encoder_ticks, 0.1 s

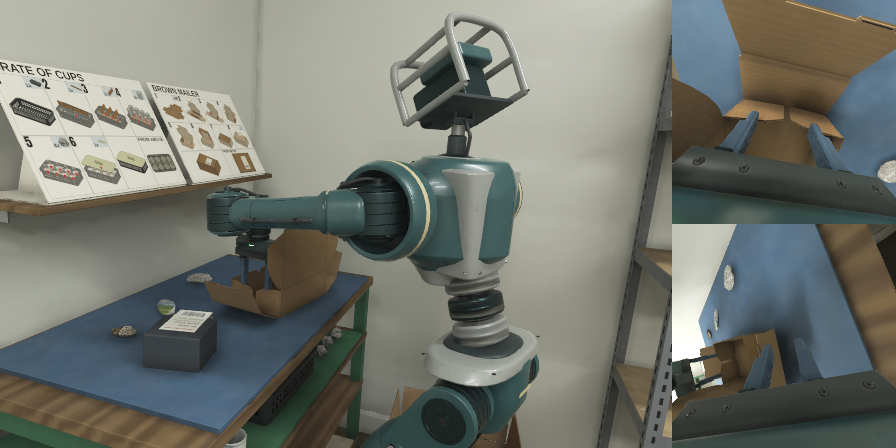R joints 69 27 -39 25 -92 83 -18, 656 -293 120, 22 64 -74, 17 -77 -62, 30. L joints 82 23 -92 79 -96 84 157, 523 97 99, 0 0 -100, 98 19 0, 69. Torso joints 363. Base. Camera -435 928 518, 63 -75 -19, -76 -65 6
2835,2357,1607,2335,998,2994,1840,30,2986,2314,1005,2945,959,3004,3834,69,363,0,0,2048

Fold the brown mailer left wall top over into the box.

2842,2349,1605,2316,996,2992,1832,30,2980,2310,1002,2933,958,3000,3826,69,362,0,0,2048
